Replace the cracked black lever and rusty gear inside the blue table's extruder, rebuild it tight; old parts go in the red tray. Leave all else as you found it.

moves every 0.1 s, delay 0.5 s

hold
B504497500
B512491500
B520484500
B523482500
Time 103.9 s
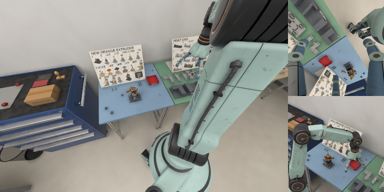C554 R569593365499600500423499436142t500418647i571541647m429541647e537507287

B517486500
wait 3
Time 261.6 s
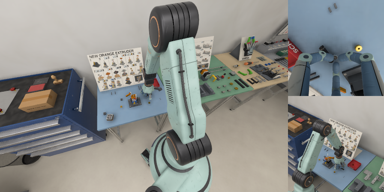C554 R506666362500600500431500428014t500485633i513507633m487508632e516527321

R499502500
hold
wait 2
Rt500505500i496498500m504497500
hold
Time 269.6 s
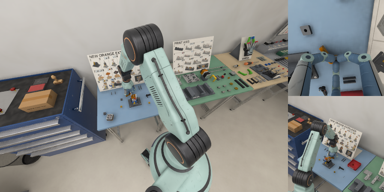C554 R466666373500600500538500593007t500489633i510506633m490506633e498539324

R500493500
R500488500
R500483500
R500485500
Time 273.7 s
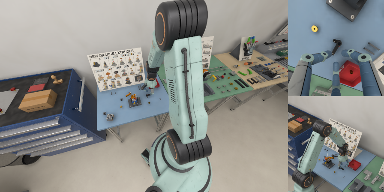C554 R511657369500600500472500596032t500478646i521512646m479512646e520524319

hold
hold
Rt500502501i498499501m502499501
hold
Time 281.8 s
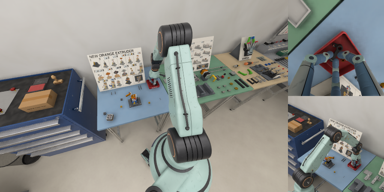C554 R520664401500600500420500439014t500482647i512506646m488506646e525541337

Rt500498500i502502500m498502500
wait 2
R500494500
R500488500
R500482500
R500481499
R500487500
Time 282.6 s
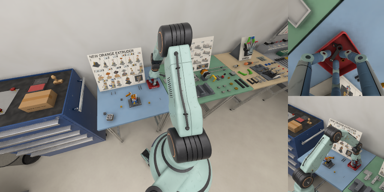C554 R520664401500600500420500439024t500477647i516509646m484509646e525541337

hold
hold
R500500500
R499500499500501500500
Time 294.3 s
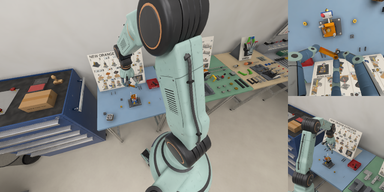C554 R472629360500600500402500521038t500447647i511508648m489507647e512516301

R501503496499493500500
hold
hold
R500509500500501500500
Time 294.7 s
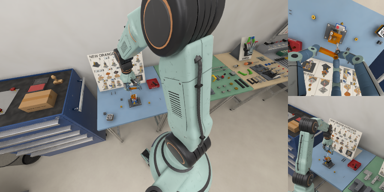C554 R474629353500600500402500481038t500447647i511508648m489507647e514513296

R500517500
R500520501500501500500
R500519501
R501512500
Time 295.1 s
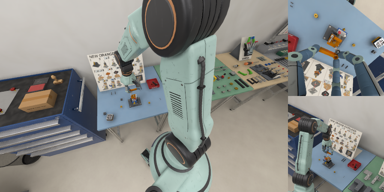C554 R474630352500600499404500472038t500447647i511508648m489507647e514513296

hold
R500500499
hold
hold
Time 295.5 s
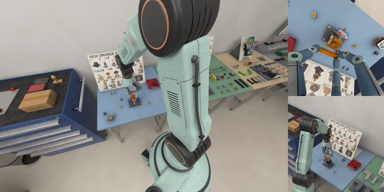C554 R474638352500600499404500473038t500447647i511508648m489507647e511516300

R500501501
R500502501
R500503500
R500503500
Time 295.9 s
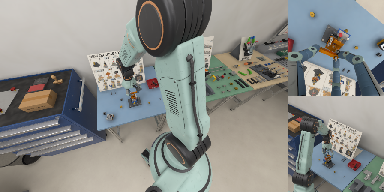C554 R474639352500600500404500473038t500447647i511508648m489507647e511516301

R500503500
R500503500
R500503500
R500503500
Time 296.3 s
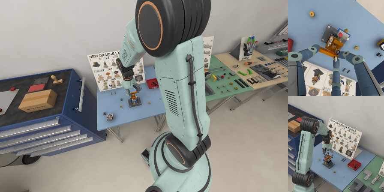C554 R474640352500600500404500473038t500447647i511508648m489507647e510516301

R500503500
R500502500
R500502500
R500503500
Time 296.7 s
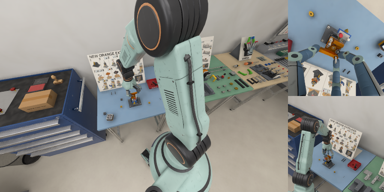C554 R474641352500600499404500473038t500447647i511508648m489507647e510517302

R500503500
R500503500
hold
hold
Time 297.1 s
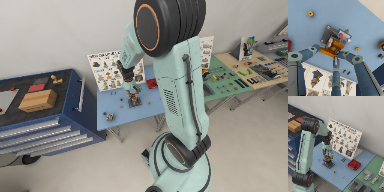C554 R474643352500600500404500473038t500447647i511508648m489507647e510517302

hold
hold
Rt500495500i501501500m498501500
hold
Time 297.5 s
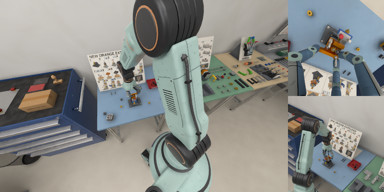C554 R474644352500600500404500473038t500447647i511508648m489507647e509517303

Ri502501500
Rt500495500
Rm498501500
Ri502500500
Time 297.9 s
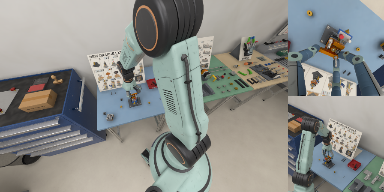C554 R474644352500600500404500473038t500446647i512508648m489508647e509517303

hold
Ri502500500
Ri502501500
hold
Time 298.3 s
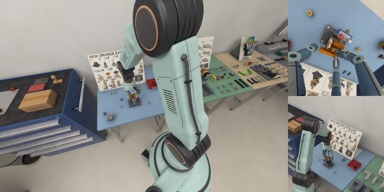C554 R474644352500600500404500473046t500439647i513509648m487509647e509517303

hold
Rt500501500i502501500
R500497500i501500499
R500492500
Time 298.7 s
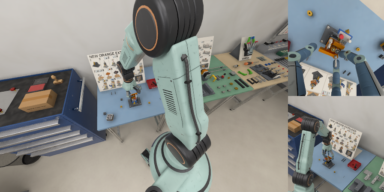C554 R474644352500600500404500473048t500439647i515509648m486509647e509517303

R500483500t500501500i500500499
R500474500
R500472499500502500500
R501477499500506500500
R502485498500516500500
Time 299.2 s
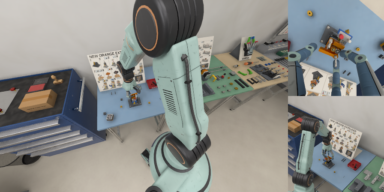C554 R474642352500600499404500473049t500439647i517509647m486509647e510517302

R504494496500528500500
R505498495500538500500
R506500494500542500500
R506500494499543500500
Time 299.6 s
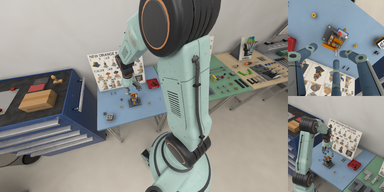C554 R474631352500600500403500477048t500440647i517510647m486509647e514513296

R506500494499545500500
R506500494500544500500
R506499494500544500500
R505499495500540501500
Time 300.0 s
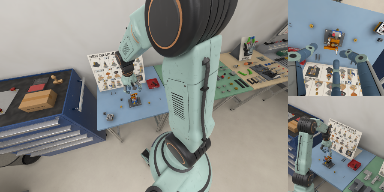C554 R476629350500600500402500521048t500440647i517510647m486509647e516512294

R504500496500531500500
R502500498500519500500
R501500499500508500500
hold
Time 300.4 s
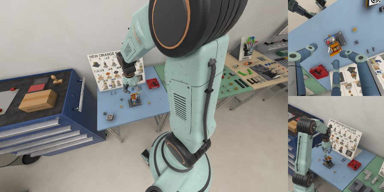C554 R479629347500600500443500582048t500440647i517510647m486509647e517511292

R500500500500500500500
hold
R496502497500501500500
R488504491500502500500
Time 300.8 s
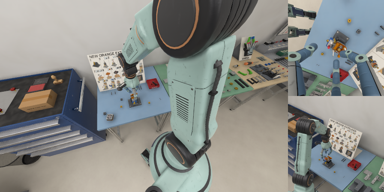C554 R480629346500600500471500596048t500440647i517510647m486509647e518510291

R478507483500503500500
R470511475500504500500
R465512471500506500500
R462509470500506501500
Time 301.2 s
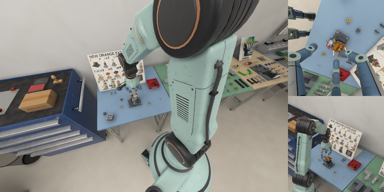C554 R479629345500600500473500596048t500440647i517510647m486509647e518510291

R461506469499506501500
R462504468499506501500
R462508469499506501500
R463515471500506501500
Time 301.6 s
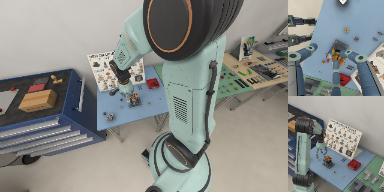C554 R465634334501600500480500598048t500440647i517510647m486509647e513511290

R468525475500507501500
R473533479499506501500
R480534484499505501500
R488528491500503501500
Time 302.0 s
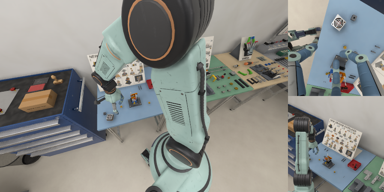C554 R451636322501600500488500599048t500440647i517510647m486509647e505514289

R494518495500502501500
R498508498
hold
hold
